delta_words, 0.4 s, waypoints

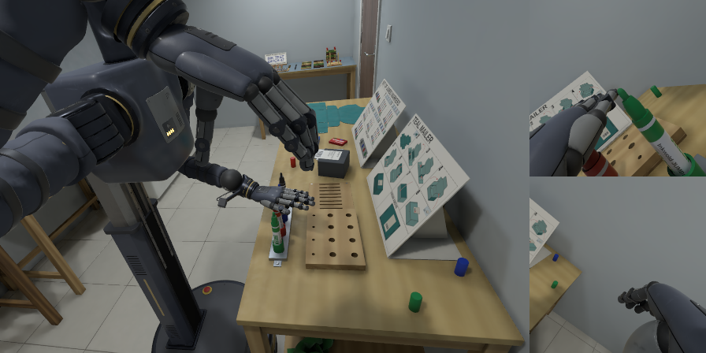R -33 137 279, 0 100 0, 99 0 -12, 96, tips 15 -12 123, 21 106 124, 4 106 125, -13 107 122, -28 104 102. L -5 571 668, 49 83 -25, -74 56 37, 29, tips 56 -104 74, 27 -144 97, 5 -153 102, -17 -145 98, -40 -123 85. Base. Camera 657, -7 52 85, 99 13 0

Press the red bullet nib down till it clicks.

R right 2 tipaway 0 L down 12 tipaway 0 open 1t500500500i500501501m500500500r500500500l500501501 B500500500
